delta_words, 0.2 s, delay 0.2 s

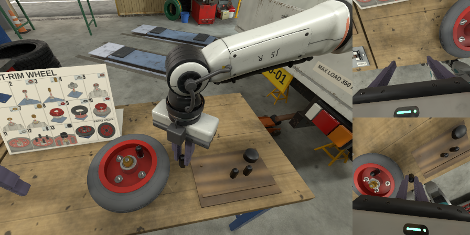R 18 381 215, 1 100 0, 88 -1 -48, 18. L -398 361 116, 0 100 0, 98 0 17, 104. Base. Camera 1363, 0 72 69, 100 0 0

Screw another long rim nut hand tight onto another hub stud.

R left 62 up 16 near 7 ccw 36 close 10 L right 0 tipaway 0 B500500500
